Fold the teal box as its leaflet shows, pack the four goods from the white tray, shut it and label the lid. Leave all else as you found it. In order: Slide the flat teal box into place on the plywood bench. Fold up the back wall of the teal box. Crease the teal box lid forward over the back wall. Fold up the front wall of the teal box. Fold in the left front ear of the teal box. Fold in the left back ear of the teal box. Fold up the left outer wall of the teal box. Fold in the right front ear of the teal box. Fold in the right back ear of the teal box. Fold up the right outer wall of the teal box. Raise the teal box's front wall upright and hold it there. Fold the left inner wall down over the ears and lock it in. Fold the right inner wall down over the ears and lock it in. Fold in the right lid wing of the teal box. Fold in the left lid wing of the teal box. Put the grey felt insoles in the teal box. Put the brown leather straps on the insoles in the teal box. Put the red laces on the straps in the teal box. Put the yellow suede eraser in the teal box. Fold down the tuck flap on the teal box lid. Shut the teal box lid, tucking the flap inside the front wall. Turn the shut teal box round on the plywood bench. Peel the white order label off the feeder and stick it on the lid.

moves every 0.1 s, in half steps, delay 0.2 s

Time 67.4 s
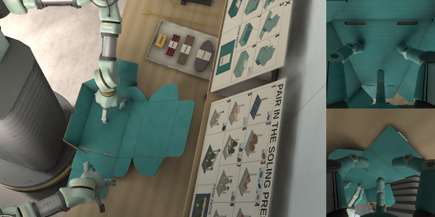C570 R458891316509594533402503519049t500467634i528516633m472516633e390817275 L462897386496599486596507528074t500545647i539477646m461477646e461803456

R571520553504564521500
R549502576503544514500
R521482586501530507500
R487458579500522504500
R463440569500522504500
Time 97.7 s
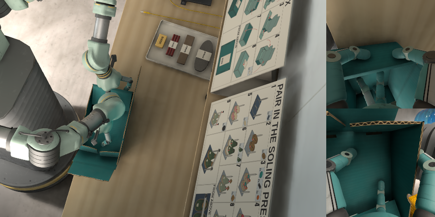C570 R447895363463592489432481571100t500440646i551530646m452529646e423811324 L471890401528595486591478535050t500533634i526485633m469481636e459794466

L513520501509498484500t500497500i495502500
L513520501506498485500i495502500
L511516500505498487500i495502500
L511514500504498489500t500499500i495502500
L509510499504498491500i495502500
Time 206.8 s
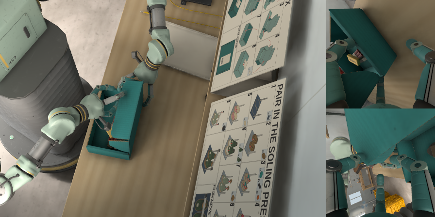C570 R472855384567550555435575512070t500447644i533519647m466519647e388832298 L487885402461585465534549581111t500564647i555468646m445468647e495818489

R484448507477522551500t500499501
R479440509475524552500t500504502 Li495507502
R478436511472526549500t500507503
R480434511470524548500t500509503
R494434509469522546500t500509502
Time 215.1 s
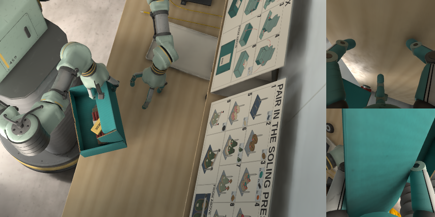C570 R465841386528596496405528511030t500480646i522513645m480511645e418775326 L497891402470592474585538538111t500564647i554469647m445468647e497817483

R512420496501486524500t500501500m498502501
R508442497501490518500
hold
R499482497i500499500
hold
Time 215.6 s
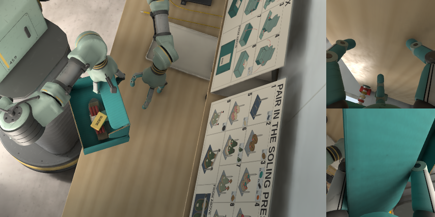C570 R468826386512599500401512502034t500478647i524514646m478513646e417767331 L497891402470592474585538538111t500564647i554469647m445468647e497817483

hold
hold
R508512501496508499500 L504482506500496500500
R520526499493516495500t500506498i495495499m502498499 L513468512501490503500
R532544500490526494500t500508497i492494498m504496498 L526444521501482503500
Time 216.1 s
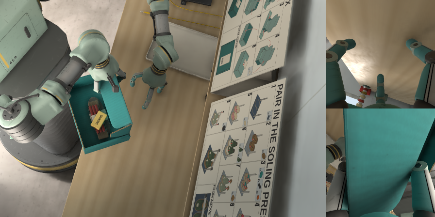C570 R468825386511599500401511502035t500478647i525515646m478513646e417767331 L497891402470592474585538538111t500564647i554469647m445468647e497817483

R540554501487532490500i492494497 L536428529502476505500
R545560501487536488500t500506498 L545410538501472507500
R547562502486536488500i496495498 L549400539503468508500
R546562499487536488500t500503499i498496500m499500500 L549400539503468508500
R546562499487536488500i499497500 L544408535501470507500
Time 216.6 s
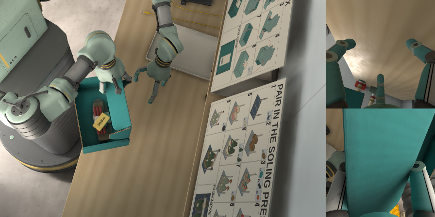C570 R475834386515599492403516518027t500481647i520512644m482510645e423771336 L503880407471591471578540548111t500564647i554469647m445468647e496811490

R543564500487536488500i500497501 L536426529502476505500
R539566499489532491500t500502499i500497500m498501501 L526442521500482504500
R531566498490528492500i501498500m497501501 L514464512
R521564496493522495500 L506478507
R510560496495516496500t500502499
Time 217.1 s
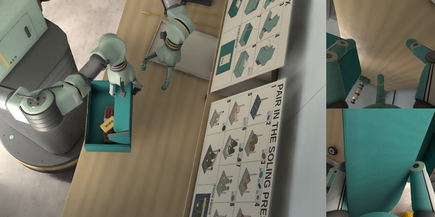C570 R484847385518596480411525538028t500480647i522513645m481510645e429778344 L511865413473591467567542561111t500564647i554469647m445468647e494805495

R504556495498512499500t500504498i497496499m500499499
R502550494498510499500t500505498i495495499m501498499
R501546496
R501532498
Ri497495499
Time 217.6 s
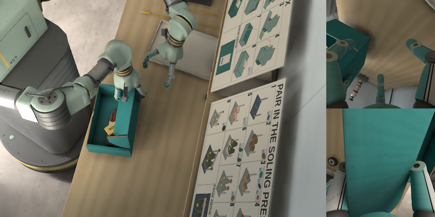C570 R487858384518596477416527547029t500480647i521512645m480510645e432786346 L512864414473590467566543562111t500564647i554469647m445468647e494804495

R496504499500502500500
hold
hold
hold
R498500499
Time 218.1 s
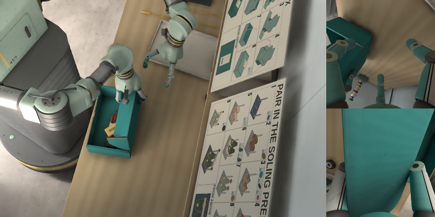C570 R487862384518596476417527548028t500480647i521512645m481510645e432787346 L512864414473590467566543562111t500564647i554469647m445468647e494804495

R500504500
R500508500
R500510500
R501510498
R501510498
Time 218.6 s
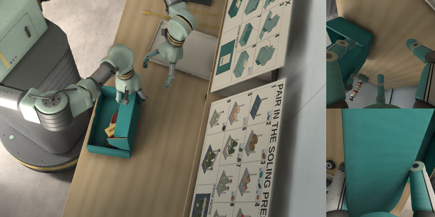C570 R487863384518596476417527548028t500480647i521512645m481510645e433788346 L512864414473590467566543562111t500564647i554469647m445468647e494804495

hold
R498502499
hold
hold
Ri498496499
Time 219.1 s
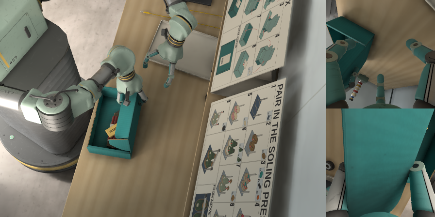C570 R488865384518596477417527548027t500480647i521512645m481510645e433790346 L512864414473590467566543562111t500564647i554469647m445468647e494804495

hold
R496498500t500503499i499497499
R494500500500496500500t500501500i500499500
R489502500502492501500t500499500i501500500m499500500
R485502500502490501500t500498500i502501500m498501500
R485502500504488501500t500497499i503501500m496502500
R485502500503486503500t500497499i504501500m495503500
R486502497503484503500t500485499i512506501m486509501
R487500495505482504500t500475499i522511501m476515501
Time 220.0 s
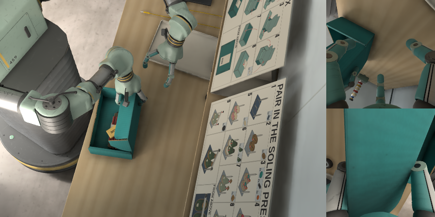C570 R486865384519596479415526545034t500475647i523515645m479510644e432790344 L512864414473590467566542562111t500564647i554469647m445468647e494804495

R488500493506480502500t500465497i532517499m467521499
R486498492506478502500t500460495i538520496m461524496
R486498492507478503500t500459492i540522491m460525491
R487496490507478503500t500482499i533518490m467520490
R487496490507478503500t500497502i521511492
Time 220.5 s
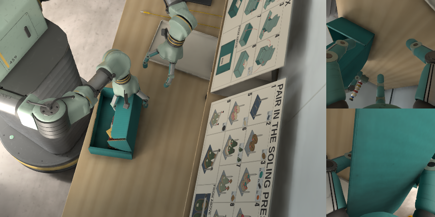C570 R485865384519597484409523535120t500433644i560534645m441534645e430790339 L512864414473590467566543562111t500564647i554469647m445468647e494804495

R489496491506480502500t500507505i509504497m491505496
R489496491506482502500t500507504i499499502m500499502
R488496493506484502500t500506503i492495507m513492508
R489496491506486500500t500498501i486492509m518488510
R489494491506488500500t500495500i487492508m517490508
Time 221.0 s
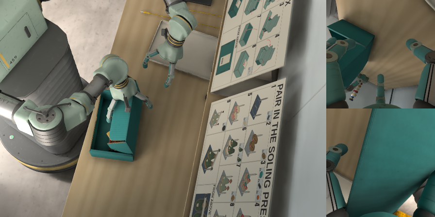C570 R483865382518598490405520524142t500425646i585549637m416549637e428791335 L512864414473590467566543562111t500564647i554469647m445468647e494804495

R487494490t500494500m512493504
R486492488506494502500t500496500i495496504m508495502
R486492488506494502500t500505503i489492505m509494503
R486492486i491493504
R486492486504496501500t500507502i493494502m506497502
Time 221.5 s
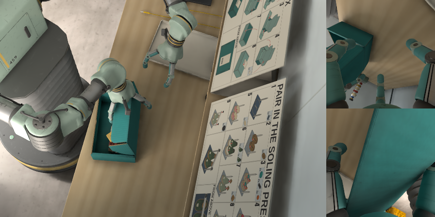C570 R481865381518598494403518518142t500420647i572543645m437537647e426791331 L512864414473590467566543562111t500564647i554469647m445468647e494804495

R486492486503496503500i499497500m502498500
R487490488t499503500m502498500
R487490490t499503500i500498500m502497500
R488490493501500503500t499504500i497496500m503499500
R487490495501500503500t499503499m504499500
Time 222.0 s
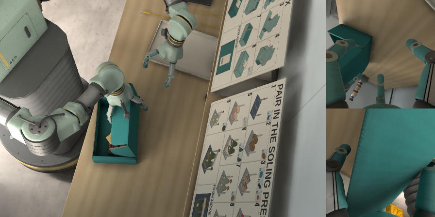C570 R479863378516599497403516516126t500428649i565538648m443532648e424790328 L512864414473590467566543562111t500564647i554469647m445468647e494804495

R487490495501500503500t499503499i497497500m504498500
R487490495501500503500t499503499i497498500m504497500
R487488495i492497500m504498499
R488488497501500503500t500502499i492497500m504498499
R488488497t500503499i492497500m505498499
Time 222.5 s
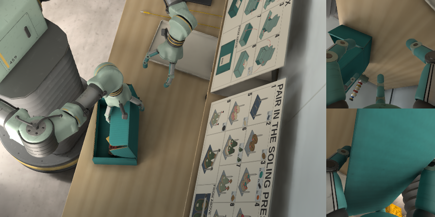C570 R477862377514599497402514516115t500433648i560533648m447529648e423789327 L512864414473590467566543562111t500564647i554469647m445468647e494804495

R487488499501498503500t500505500i494497500m505498500
R489488500t500494499i508505499m486509499
R492490499t500492499m482511498
R494492500m481512497
Rm488507497
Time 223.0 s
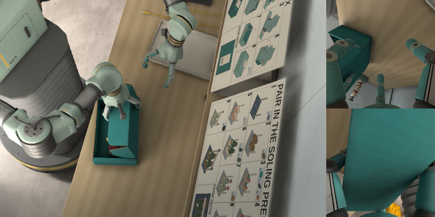C570 R475860377512599498402513516112t500434647i555532648m446531648e422788326 L512864414473590467566543562111t500564647i554469647m445468647e494804495

hold
Rm501499500
Rm506496502
R496496499m507496502 L494498498500498500500
R493482497499496502500m506497501 L479498487500494500500
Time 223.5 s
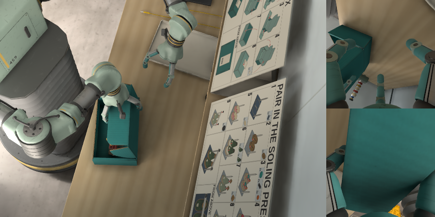C570 R475860377512599498402512516132t500428646i561536647m431540645e422788326 L512864414473590467566543562111t500564647i554469647m445468647e494804495

R490464494501492503500m504498501 L459500473500488500500
R486448492501488503500m503498500 L434502456500482500500
R486436492503486503500 L416504447500478500500
R484426496500488504500m500499500 L416504447500478500500
R487416501500488506500m499501500 L426504455500480500500
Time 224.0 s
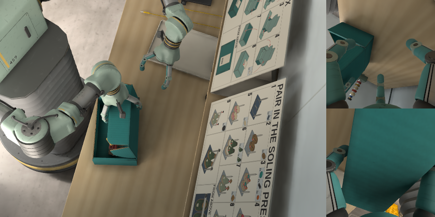C570 R474855376511599499401511512126t500428646i561536647m439535646e420784325 L506864410475590465562542566111t500564647i554469647m445468647e494805495

R488408504500490506500 L450500469
R489408506501492507500
R491416505501494507500
R491428505500494506500
R492450503
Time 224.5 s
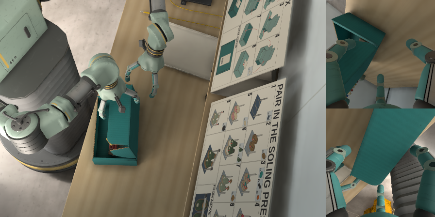C570 R472840377507600500400507505127t500428646i561536647m438536646e418773327 L496865402478590463555542572111t500564647i554469647m445468647e495806493

hold
R496486500
hold
hold
hold
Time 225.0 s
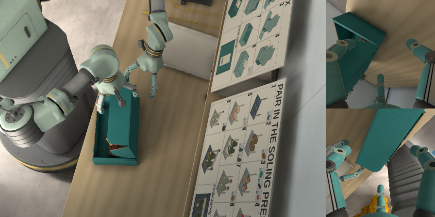C570 R471832377505600499400505503127t500428646i561536647m438536646e417769329 L496865402478590463555543572111t500564647i554469647m445468647e495806493

R504500500t500505500i498498499m504497500 L496498499
R511502500501500503500t500512500i491495499m511493500 L497498497
R518504499t500512500i491494499 L496498494
R520506499500500504500t500509500i490494500m511494500 L496498494
R522506500t500505500i489494500m511494500 L497498492
R522506500500500504500t500503500i488494500m511494500 L497496492
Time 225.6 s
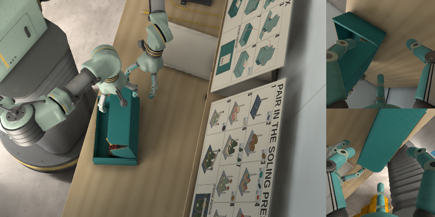C570 R473832377504600500400504503106t500440647i554531646m448530646e419770331 L496865402478590463555542572111t500564647i554469647m445468647e495807492

R522506500t500504500i489494500m509495500 L495496491
R520506499501498503500t500507500i495497500m504497500 L495496491
R517508500501498503500t500509500i496498500m503498500 L495496491
R513512499t500509500 L495498491500498500500
R507514499499500502500t500501500i493496500m507496500 L495498491
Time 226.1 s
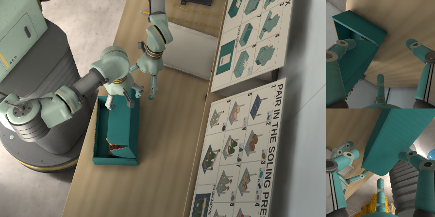C570 R478834377501600500400501503082t500447647i540524646m459523646e421772334 L495865400478590463555542572111t500564647i554469647m445468647e495807491

R500516500t500511498i482489496m519489496
R496516500t500504500i496497500m504498500 L496496494
R491516501t500502500i505503500m495503500 L496496494
R489516500i511506502 L496496494
R489518500i507504501m493504501 L496498494
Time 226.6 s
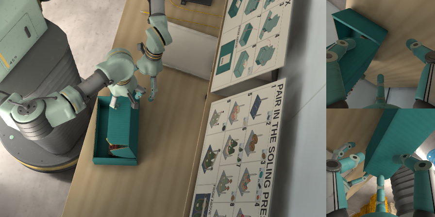C570 R479837377500600500400500502057t500458646i529517645m471517645e423774335 L495865399478590463554543572111t500564647i554469647m445468647e496807490

R489518500 L493498491
R491518501 L489498485
R492518499 L486500481
R492516499 L485500479
R494512500 L485500479e505496476
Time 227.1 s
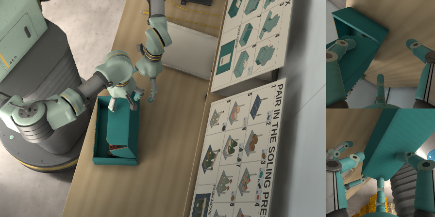C570 R478841377500600500400500502073t500455646i538522647m462522646e423776333 L494865397479590463554543572111t500564647i554469647m445468647e496807488

Rm499501500 L487498480
L489498480
R496500499 L489498480
Rm498500500 L492498484
hold
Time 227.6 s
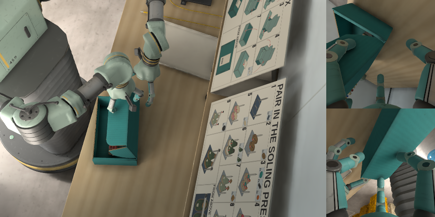C570 R477843377500600500400500502073t500455646i538522647m462523646e423777333 L492866394479590463554543572111t500564647i554469647m445468647e497806485

Ri501500500
hold
Li501499500
hold
R496500500
R492502499 L494500498
R486506498 L491502494
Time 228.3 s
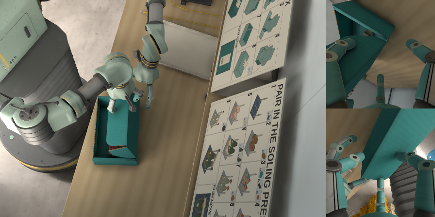C570 R477843377500600500400500502074t500455646i539522646m461523646e423777333 L492866392478590463554543572111t500564647i555469647m445468647e497806483

R478514500 L488506493
R472520500m500500501e497524481 L485510494
R468528500e496528479 L482514497
R465532501 L481516499
R463534500 L481518499
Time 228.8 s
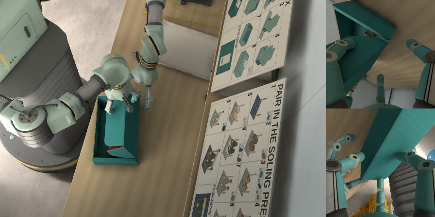C570 R474846377500600500400500502074t500455646i539522646m460522647e422779330 L490867391478590463554543572111t500564647i556468647m445468647e497807483

R463534500499500497500m501500500 L481518499
R466532499499500491500 L482518501i499499500
R468530500500500485500 L484518502
R472526500499500480500m501499500 L488514502
R478520502500500483500 L490512503i499500500
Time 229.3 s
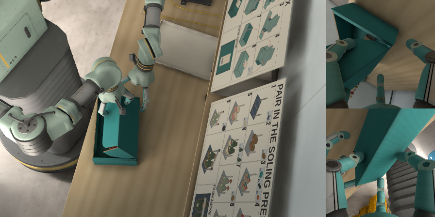C570 R468852377503600500400503502075t500454646i539522646m461523647e420783325 L487871391478590463554543572111t500564647i555468647m445468647e497810483

Rt500501500 Li500501500
R491506501500500494500t500502500
R496502500
Ri499500500m501498499
hold
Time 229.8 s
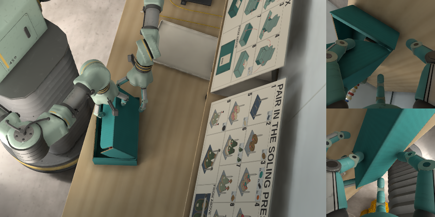C570 R466855377511599500401511502075t500454646i539523646m461523647e418784322 L487873391479590463554543572111t500564647i555468647m445468647e497811483

hold
R492506499500500496500t500503501 L496498500
R487514501499500491500m500498500 L494500504
R482524501500500489500i499499500 L491504505
R482532501499500491500t500503500 L493506506
R482536501499500491500 L504512512501506498500
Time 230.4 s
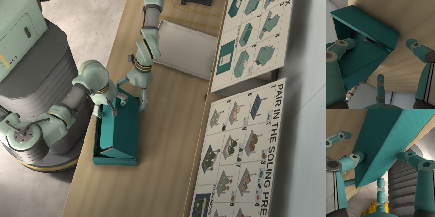C570 R465856378514599500401514502074t500454647i539523646m462523646e417785320 L486873392478590463554543572111t500564647i555468647m445468647e497811483

R485536500499500491500 L519516523500512496500
R485534500500500489500t500503499 L532522532500518496500
R483532500499500487500 L540528535498522495500
R483530500499500487500t500503499 L536538529499526493500
R485526500500500485500m499497501 L527550519499530491500
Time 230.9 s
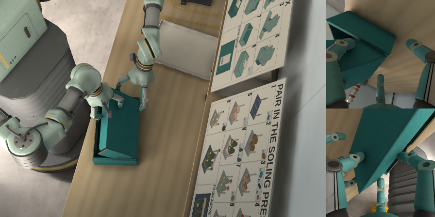C570 R463862378521598500402521502074t500455647i539523646m462523646e417790318 L489876395478591464559542569111t500564647i555468647m445468647e496812486

R487524499501502487500i500498501 L515558510501532492500
R489522500501502487500 L507560505501530492500
R489522500500500489500i500498500 L499552502500526494500
R489522500498500488500 L492540499500518494500
R489522500498500488500m500497499 L490522498500512496500
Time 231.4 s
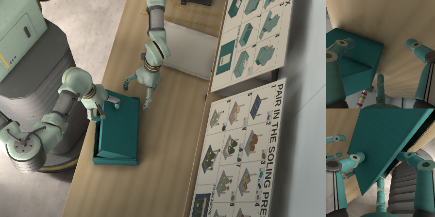C570 R461866378530595499405530502073t500456646i539522647m461523647e415793316 L493886399475592469573539556111t500564647i555468647m445468647e496816485

R491522501500500489500 L492510499
R492522499500500489500t500501501
R490522498500500489500
R489520500500500489500
R489518500499500491500m500498500
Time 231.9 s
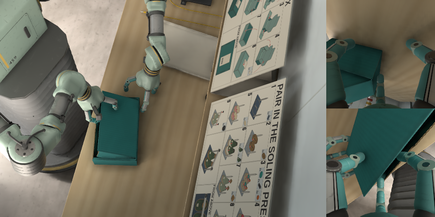C570 R459870378537593499407537502073t500455647i539522647m461522647e415797315 L493891399475592470577537551111t500564647i555468647m445468647e496818484

R489516500
R492514499
R494510500
R496506499i501499500
hold
